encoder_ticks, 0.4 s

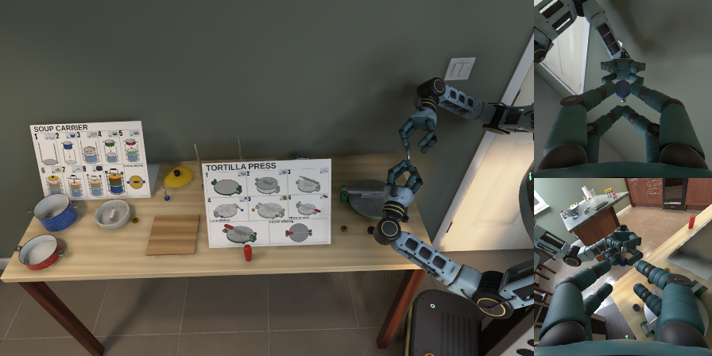R joints 12 49 0 117 114 -79 59, 418 -158 300, 8 92 -38, 91 -22 -34, 30, tips 19 -23 131, 19 24 132, -19 23 131, -19 -23 131. L joints 14 -2 -17 89 110 -76 -150, 430 -76 277, -10 -94 34, 91 -23 -36, 15, tips 19 15 130, 19 -16 131, -19 -5 131, -19 4 131. Torso joints 738. Base. Camera 534 838 1080, 26 -65 -71, -94 -33 -4
2182,2608,2048,3376,3339,1155,2716,30,19,-23,131,19,24,132,-19,23,131,-19,-23,131,2203,2029,1857,3056,3300,1185,342,15,19,15,130,19,-16,131,-19,-5,131,-19,4,131,738,0,0,2048

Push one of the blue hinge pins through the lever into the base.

2169,2602,2052,3369,3326,1168,2699,58,19,-40,131,19,40,132,-19,40,132,-19,-40,131,2206,2040,1856,3062,3280,1196,340,0,19,-10,116,19,24,104,-19,32,100,-19,-33,99,738,0,0,2048
